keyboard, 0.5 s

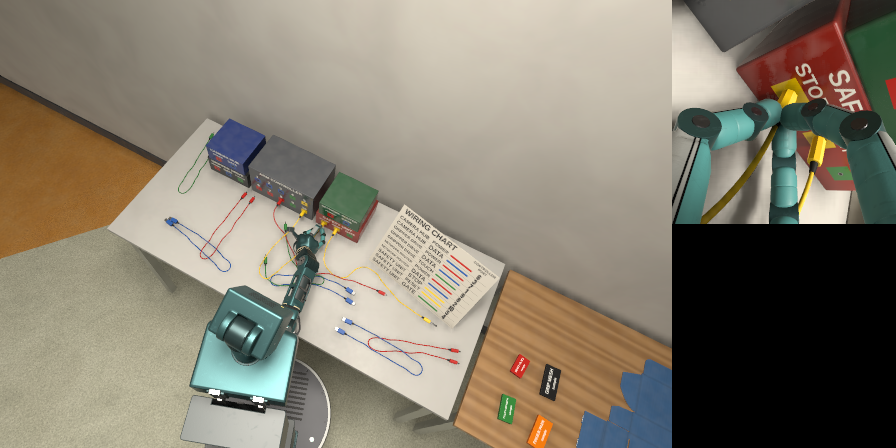R 57 1606 824, 44 34 83, 84 -47 -26, 2, tips 0 -11 151, 5 3 149, -9 5 151. Base. Camera 2449, 7 88 47, 100 -8 0

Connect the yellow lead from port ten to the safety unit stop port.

> a1 s3 z14 thumb 0 -14 5 index 14 7 5 middle -14 8 6
